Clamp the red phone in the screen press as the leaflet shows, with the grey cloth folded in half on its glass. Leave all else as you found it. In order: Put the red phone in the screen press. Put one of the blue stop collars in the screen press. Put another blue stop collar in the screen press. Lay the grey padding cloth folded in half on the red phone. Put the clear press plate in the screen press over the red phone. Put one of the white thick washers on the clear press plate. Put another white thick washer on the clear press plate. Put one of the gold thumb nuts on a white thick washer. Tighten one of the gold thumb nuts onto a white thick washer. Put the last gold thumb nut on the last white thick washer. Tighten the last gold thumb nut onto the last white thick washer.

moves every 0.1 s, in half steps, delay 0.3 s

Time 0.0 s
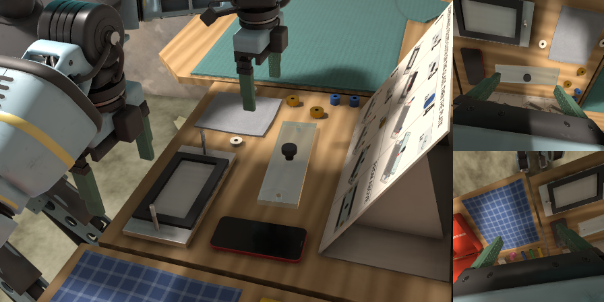C537 R455612383500600500543500590110e417591325 L506620451501600500542499591110e505598520

hold
R496500496 L498502488e502494492
R488500490e482492488 L495508472500498500496e504482482
R480502480e468482479 L493514452500496500500e503472470
R471502473e455478473 L493518436500496500500e503464456
R467502471e447476473 L492522428500496500497e503464448
R469502471e445476475 L492524424500494500495e501466444
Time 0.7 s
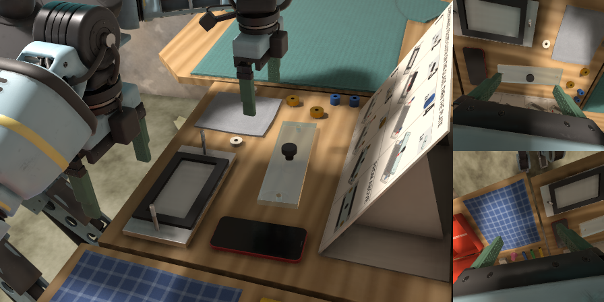C537 R453612382500600500543500590110e416591324 L505621447501600500541499591106e506597518

R469502473e445476475 L492524424498494500500e499476438
R469504473e445480477 L492524424498494500497e497492436
R467504473e444482481 L492524424
R469504473e446482485 L490524424500496498500
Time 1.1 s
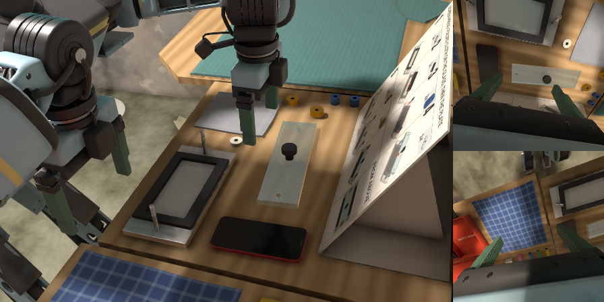C537 R447612375501600500543500590110e405586318 L504626431501600501538499593101e506589507

R469504473e448488487 L488528426500494498500
R469502471 L488530430500494500497
R469502471 L491536436498496500507
R469502471 L491546440498496500500
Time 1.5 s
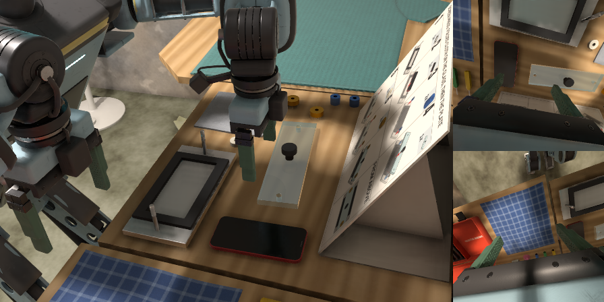C537 R439613369500600500543500590110e390581313 L501632413501600501533499594098e504589488

R473502477 L491542452500496498500
R480502482 L491532468500496500500
R488502490 L496520482
L500508494498500500503
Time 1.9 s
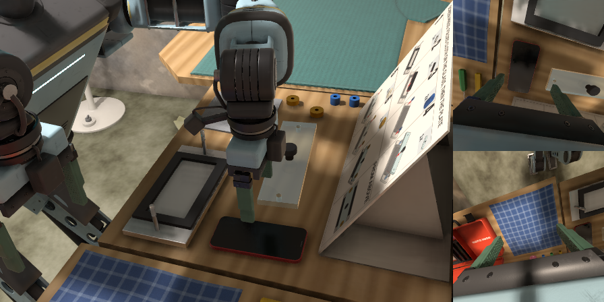C537 R433614363501600500543500590110e382582311 L500640401501600501531499595095e501592478

R500500500
L500500500500500500496
hold
hold
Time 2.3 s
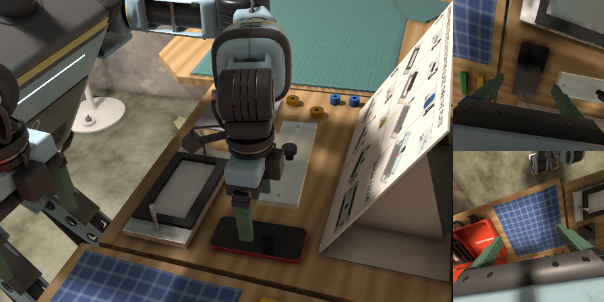C537 R431614361500600500543500590110e378583311 L499644398501600500530499595098e500595474

L500506502
L500518502
L500530502
L502538502
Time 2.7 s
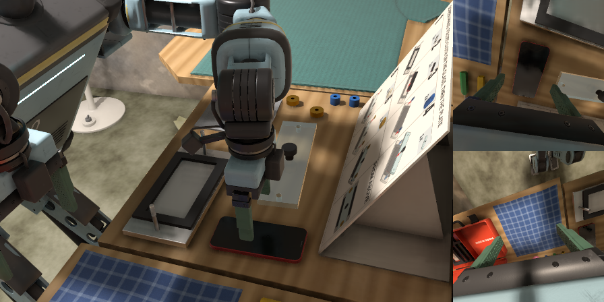C537 R431614361500600500543500590110e378583311 L499644398501600501530499596094e500595474

L502542500
L502546498
L500540498
L500528500
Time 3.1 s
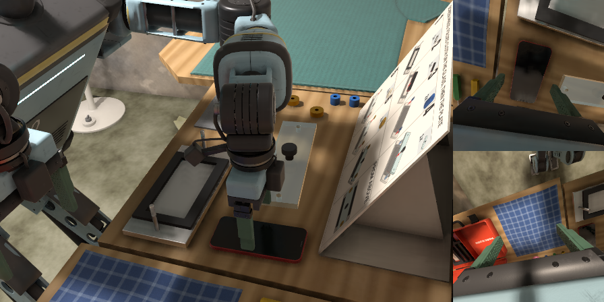C537 R431614361500600500543500590110e378583311 L499652398501600501530499596094e500599474

L498516500
hold
hold
L500500500500500500494
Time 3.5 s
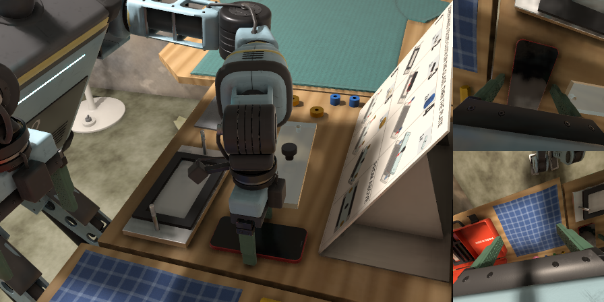C537 R431614361500600500543500590110e378583311 L499658398501600501530499596094e499602474

hold
hold
L500500500500500500494
hold
L500500500500500500494
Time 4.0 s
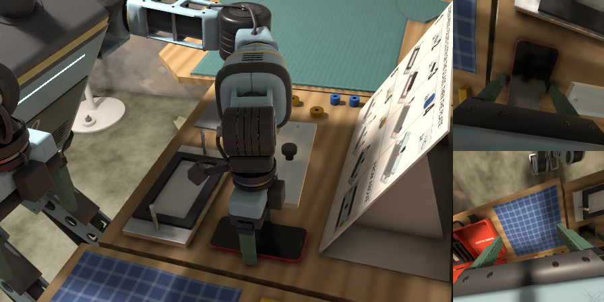C537 R431614361500600500543500590110e378583311 L499658398501600501530499596088e499602474

hold
L500500500500500500494
hold
L500500500500500500494
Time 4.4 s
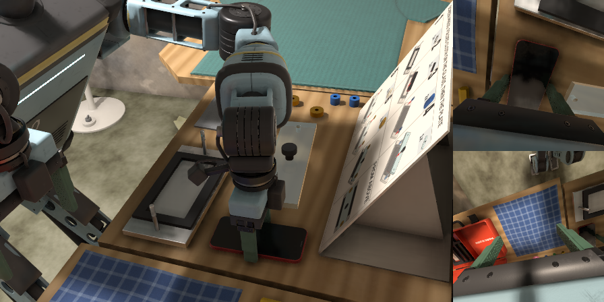C537 R431614361500600500543500590110e378583311 L499658398501600501530499596076e499602474

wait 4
L500482500
L500464500
L498448502
L496440504500502500500
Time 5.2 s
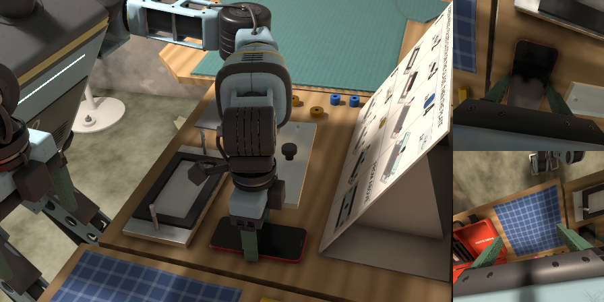C537 R431614361500600500543500590110e378583311 L499658398501600501530499596072e499602474

L490444512500514500500
L482454520500526500500
L477462525500532500500
L473464527500532500500
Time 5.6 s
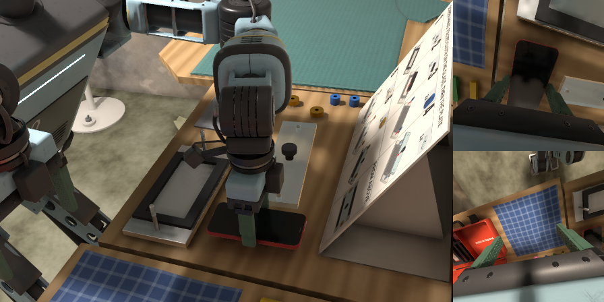C537 R431614361500600500543500590110e378583311 L498647399501600500531499595072e500596475

L475468529500532500500
L477472527500534500500
L477484523502534500500
L479492522502532500500
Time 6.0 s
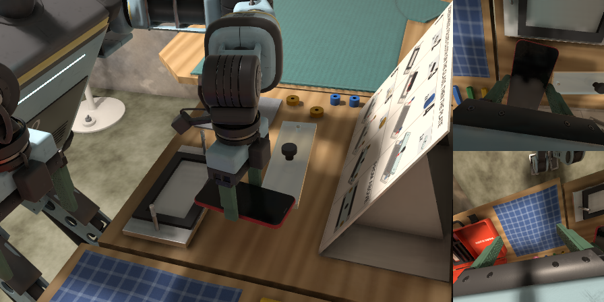C537 R431614361500600500543500590110e378583311 L494640404501600500550499587072e502593479

L478498520500532500500
L478498520500532502500
L476500521500532502500
L476500521500532500500
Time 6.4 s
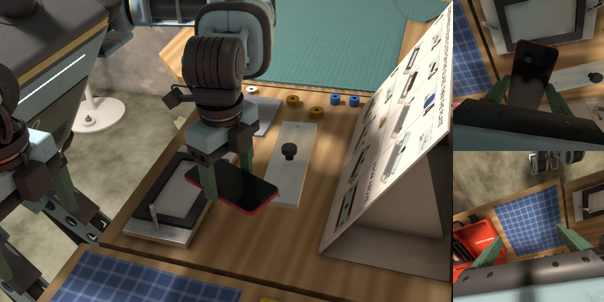C537 R431614361500600500543500590110e378583311 L489636409502600500572499569072e503592484

L478500520500534500500
L478498520500534500500
L479498522500532500500
L479498522502532500500
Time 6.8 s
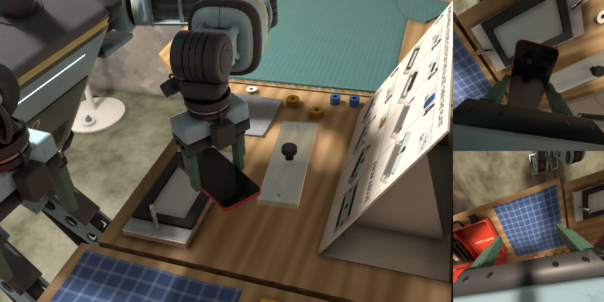C537 R431614361500600500543500590110e378583311 L484636413501600499585499552072e504592486

L479498522502532500500
L478498520500532500500e502494512
L478498520500532500500
L478500520500532500500
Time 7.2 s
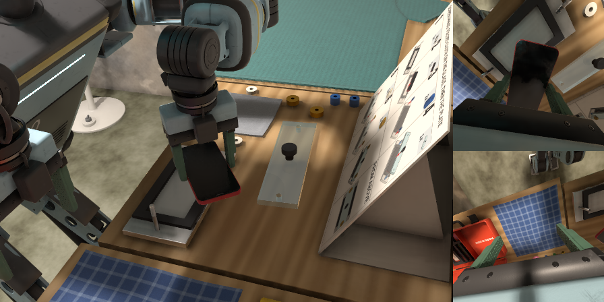C537 R431614361500600500543500590110e378583311 L479636418501600500596499526072e505593489

L476500521500532502500
L478500520500532502500
L478500520502534500500
L478504520502534500500
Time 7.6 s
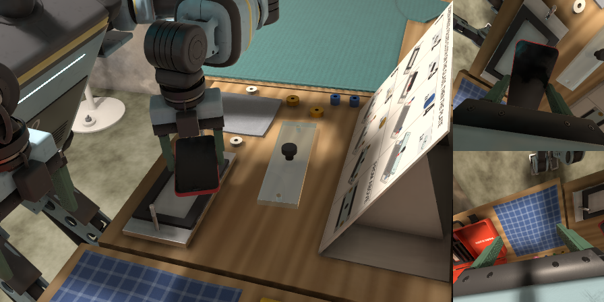C537 R431614361500600500543500590110e378583311 L475636422501600499600499502072e505593492

L476516521500532500500
L476530521500528500500
L480546514500518500500
L490556508500508500500
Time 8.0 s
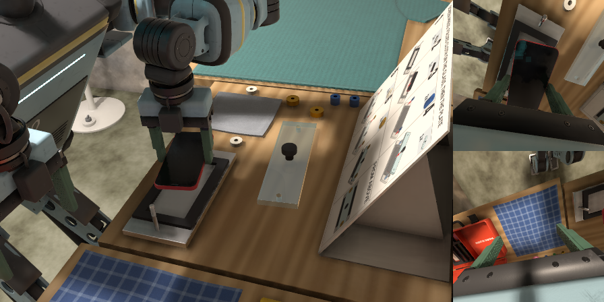C537 R431614361500600500543500590110e378583311 L470636426501600500598499480072e505593493

L496550504
L500534502
L500518500
hold
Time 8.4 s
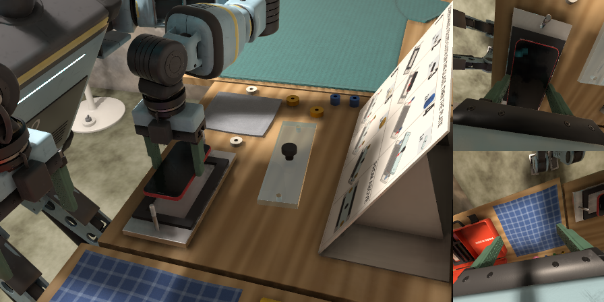C537 R431614361500600500543500590110e378583311 L467646429501600499594499466072e505599494

hold
hold
L502500500
L504504500500502500500
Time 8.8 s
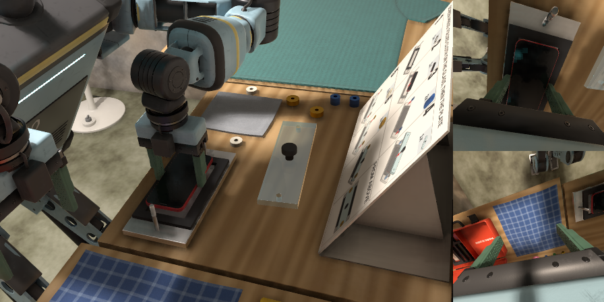C537 R431614361500600500543500590110e378583311 L467651429501600499594499466072e505602495

L502506498
L500506498
L500506500
L500506500
hold
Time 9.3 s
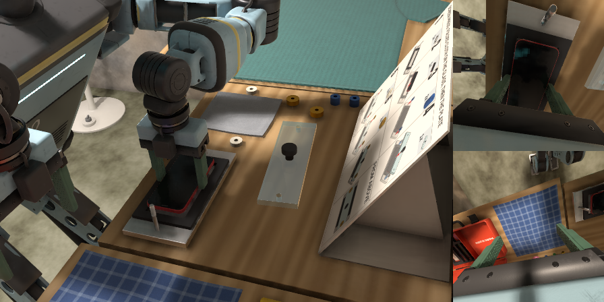C537 R431614361500600500543500590110e378583311 L467652429500600499594499465072e505603495

L500500500
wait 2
L500500500
L500502500500500500514
L500502500500500500511
hold
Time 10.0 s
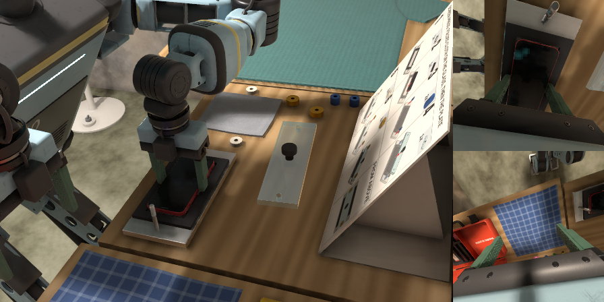C537 R431614361500600500543500590110e378583311 L467653429501600499594499465072e505604495

hold
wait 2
L500480500500496500500
L502458500500492500500e504470502
L504438502500488500500
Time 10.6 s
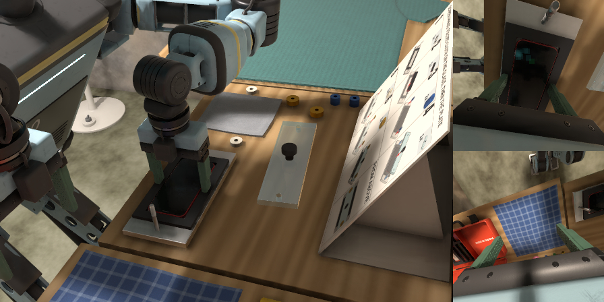C537 R431614361500600500543500590110e378583311 L467653429501600499594499465083e505604495

L508432508500484500495
L522448519500478500500
L541470533500470500494
L551486543500466500495
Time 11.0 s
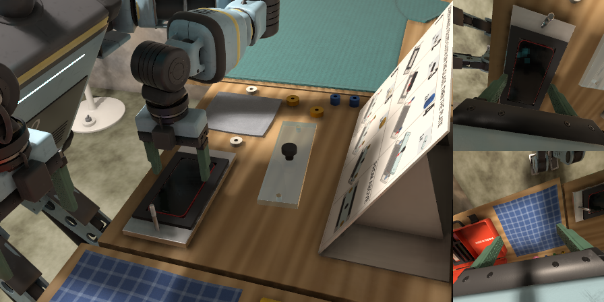C537 R431614361500600500543500590110e378583311 L467645429501600499596499470083e505599495

L555492549500466500494
L555494551500466500500
L555494549500466500495
L555494547500464500500e491490564
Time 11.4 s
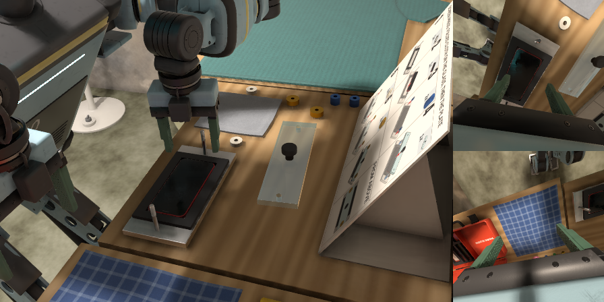C537 R431614361500600500543500590110e378583311 L476637437501600499600499494069e506595509

L557494547500464500495
L559496549502466500500
L559500549502466500500
L561502551500466500500
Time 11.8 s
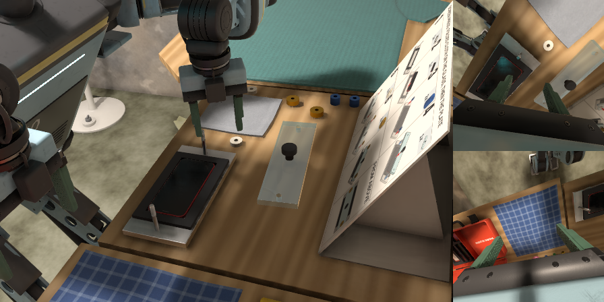C537 R431614361500600500543500590110e378583311 L487636447501600499599499517064e505594520

L563506555500466500496
L563508557500466498500
L565508557500464498497
L565506553500466500500
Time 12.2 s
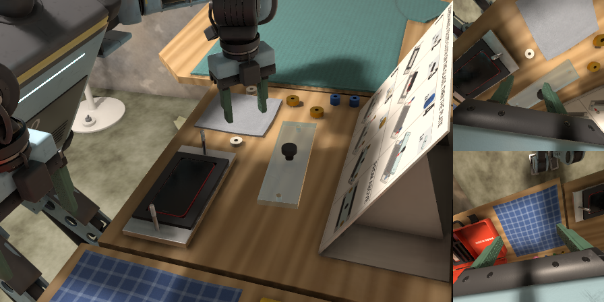C537 R431614361500600500543500590110e378583311 L501636459501600500589500545055e501595536

L567506552500466500500
L565506555500466500500e483496532
L563508555500464500495e485494528
L563508555502464498500
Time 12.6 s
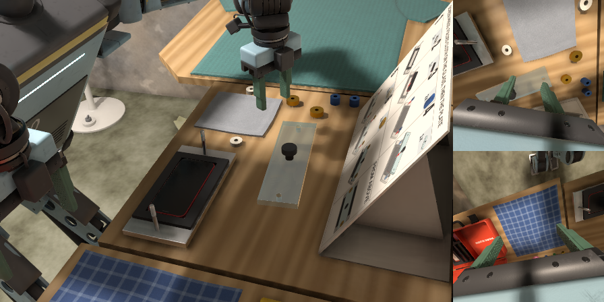C537 R431614361500600500543500590110e378583311 L514637470501600500577500564052e498596544

L565506555502466498500
L567504554500466500500
L567510554500466500497
L559526547500472498507
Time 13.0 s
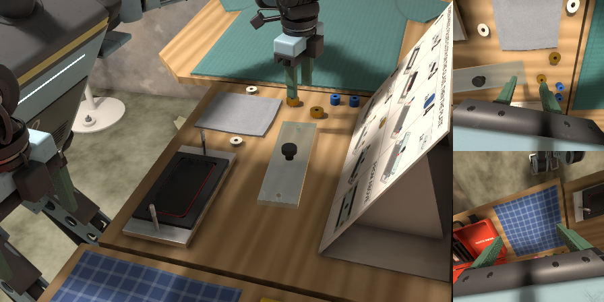C537 R431614361500600500543500590110e378584311 L527639482501600500557499582047e494595550

L549540537500478498500
L535542529500486500500
L522534519500492500500
L512518510
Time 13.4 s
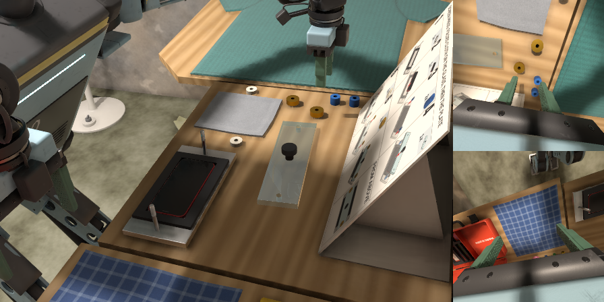C537 R431614361500600500543500590110e378583311 L542643495501600500534499594044e493597552

L504506502
hold
hold
L500508500
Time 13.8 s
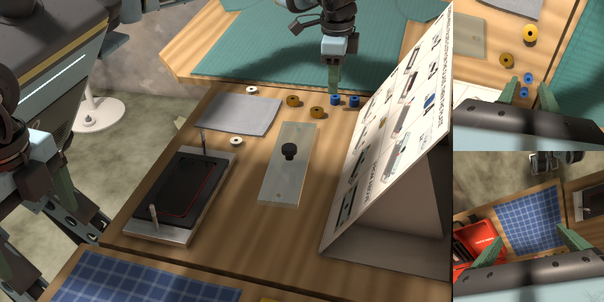C537 R431614361500600500543500590110e378583311 L547649498501600500529500596044e493599552

L500516500
L500524500
L500528500
L500526500
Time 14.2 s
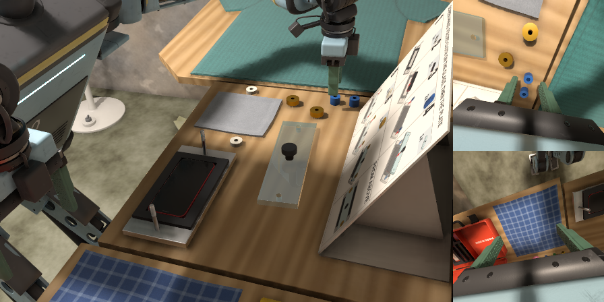C537 R431614361500600500543500590110e378583311 L547650498501600500529499596044e493599552

L500520500
hold
hold
hold
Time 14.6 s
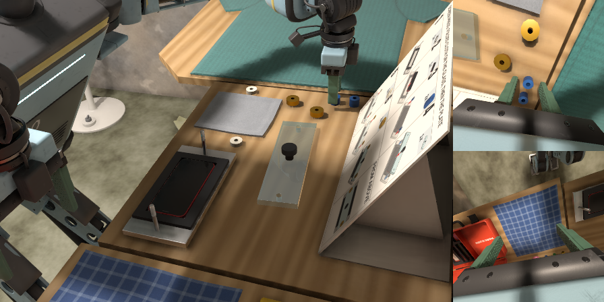C537 R431614361500600500543500590110e378583311 L547655498501600500529499596044e493601552

L500500500500500500495
hold
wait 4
L500500500500500500495
hold
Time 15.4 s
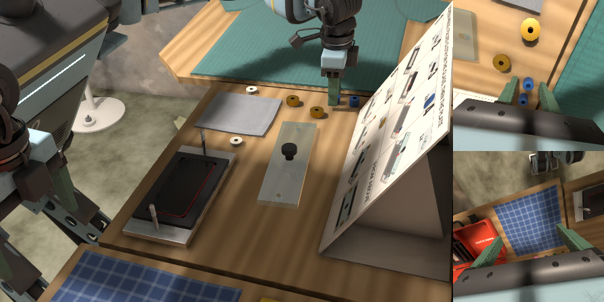C537 R431614361500600500543500590110e378583311 L547656498501600500529499596044e493601552

L500500500500500500495
hold
L500500500500500500495
hold
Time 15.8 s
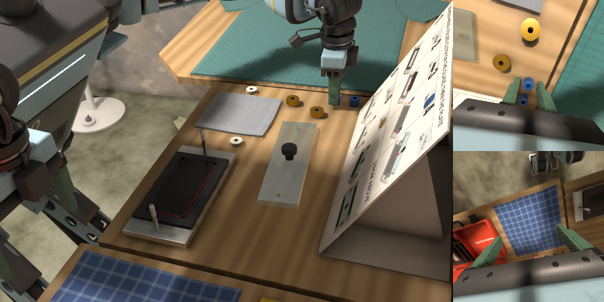C537 R431614361500600500543500590110e378583311 L547656498501600500529499596034e493601552

L500500500500500500495
hold
L500500500500500500495
hold
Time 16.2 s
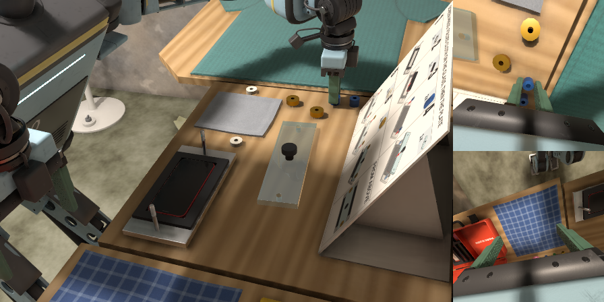C537 R431614361500600500543500590110e378583311 L547656498501600500529499596020e493601552

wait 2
L500480500
L498458498
L490440488500504500500e500474502
L479436476500508500500
L461448459502514500500
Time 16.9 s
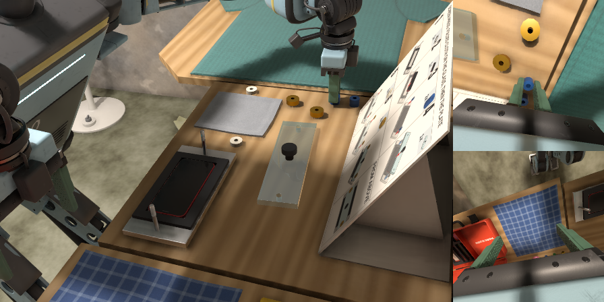C537 R431614361500600500543500590110e378583311 L547655498501600500529499596020e493601552

L445468443500520500500
L438476433500524500500
L436476431500524502500
L436476429500524502500
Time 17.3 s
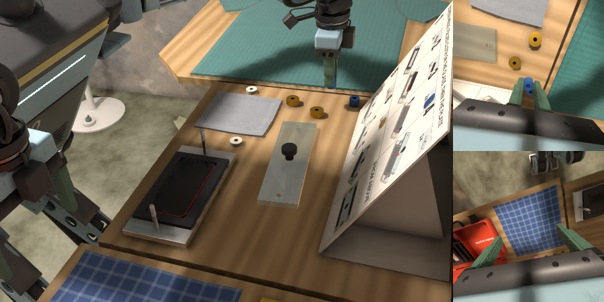C537 R431614361500600500543500590110e378584311 L542642493501600501535499594020e493596552

L438476431500524500500
L440478431500526500500
L440484431500526502500e521488454
L436492431500526502500e519486454
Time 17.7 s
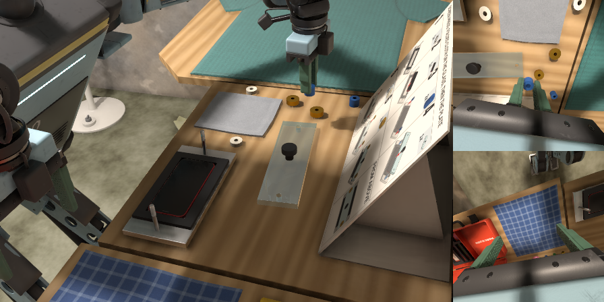C537 R431614361500600500543500590110e378584311 L527636476501600501553499585020e498595544

L434496433500526500500e519494448
L434498433500526500500e519500444
L434498433498526502500e517498442
L434500433498526502500
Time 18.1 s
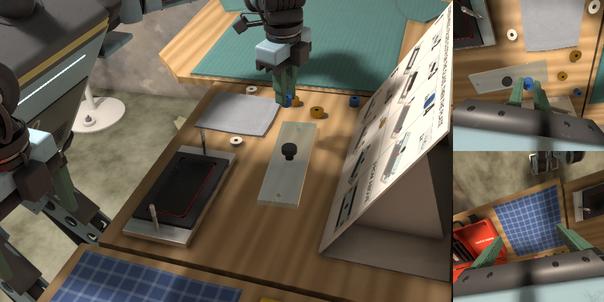C537 R431614361500600500543500590110e378583311 L516634463501600501566499575020e501593537

L433504436500526500500
L432506434500526500500
L432504432500526500500
L432502432500526500500
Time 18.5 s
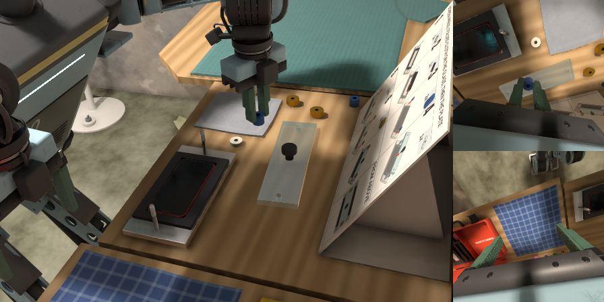C537 R431614361500600500543500590110e378583311 L500633447501600500581499558020e505593520

L432502430500526500500
L436502431498526500500
L438502433498526502500e488492418
L438500433500526502500
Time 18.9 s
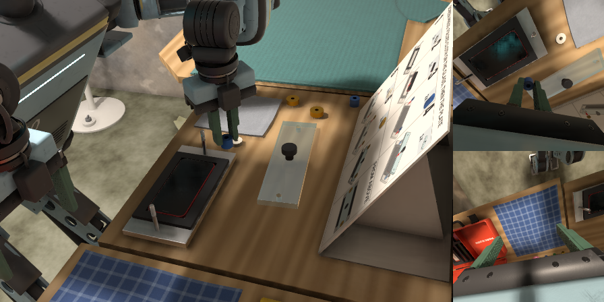C537 R431614361500600500543500590110e378583311 L485634432501600500591499541020e506593501

L434498433500526500500
L433506438498522500500
L435516443498520500500
L447518455500514500500
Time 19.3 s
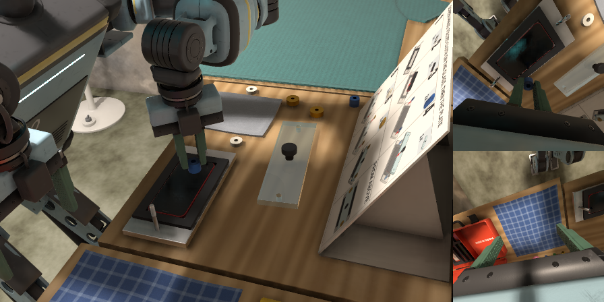C537 R431614361500600500543500590110e378583311 L471634417501600500597499522020e503591482

L463514471500508500500
L482508486
hold
hold
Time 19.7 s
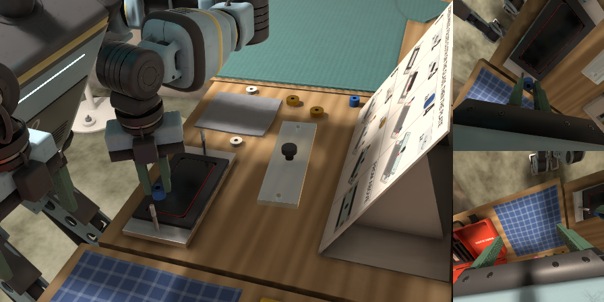C537 R431614361500600500543500590110e378583311 L460637407501600500599499510020e498592471

hold
L502500498
L502502498
L500504498
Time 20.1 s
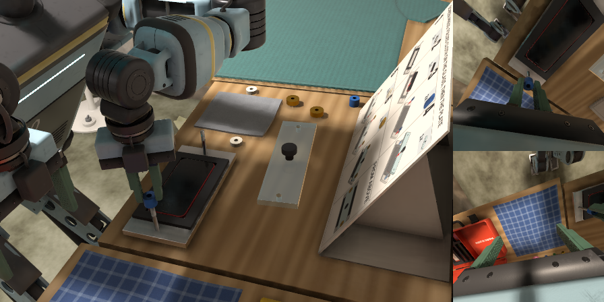C537 R431614361500600500543500590110e378583311 L457638405501600500600499509020e497593469

L500506500
L500506500
L500506500
L500506500
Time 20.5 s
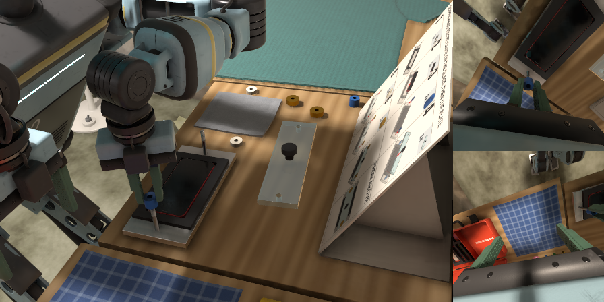C537 R431614361500600500543500590110e378583311 L458638404501600500600499509020e497593469

L500508500
hold
hold
hold
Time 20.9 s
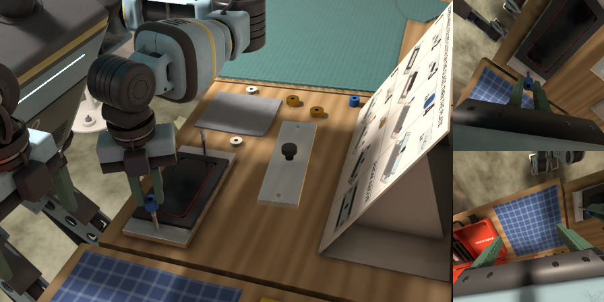C537 R431614361500600500543500590110e378583311 L458640404501600500600499509020e497594469

L500504500
L502510500
L500518500
L500522498
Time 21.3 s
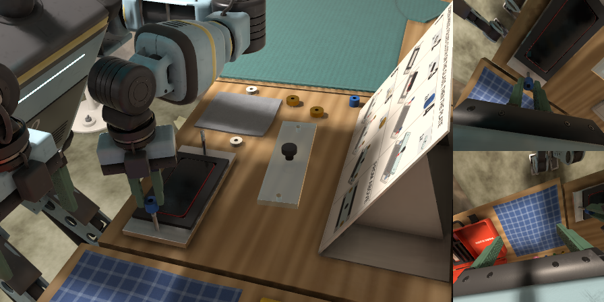C537 R431614361500600500543500590110e378583311 L458641404501600500600499509020e497595469

L500522498
L500522498
L500528500
L500536500
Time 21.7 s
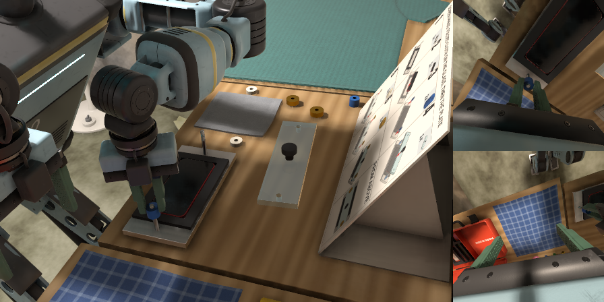C537 R431614361500600500543500590110e378583311 L458644404501600500600499509020e497597469

L500524498
L500520498
L500516498
L502512498
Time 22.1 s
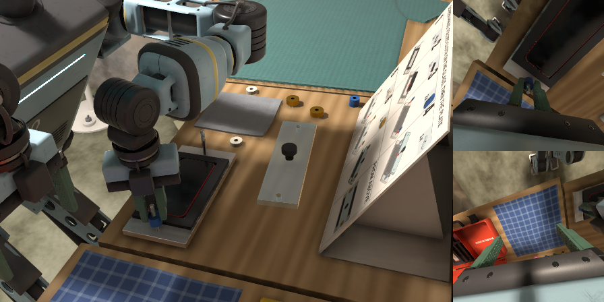C537 R431614361500600500543500590110e378583311 L458649404501600500600499509020e497599469

L502508498
hold
hold
hold
